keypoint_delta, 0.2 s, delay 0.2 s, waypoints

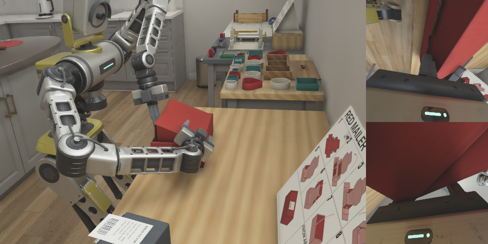R 22 476 1009, 14 8 99, -79 -60 16, 78. L -112 464 1064, 16 94 -30, 95 -23 -20, 0. Base. Camera 570, -2 40 92, 100 5 0

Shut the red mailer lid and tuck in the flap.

R492506502509487498499521500 L479461546507498499487502503 B500500500
